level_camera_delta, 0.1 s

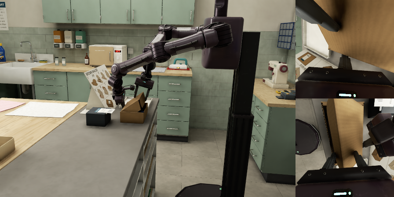R -38 400 1541, -25 97 3, -96 -25 12, 58. L -144 463 1556, 18 84 51, -2 52 -85, 0. Base. Camera 517, 0 26 97, 100 -2 0

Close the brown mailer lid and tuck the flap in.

R499503500501500503499 L501500500500500500500 B500500500
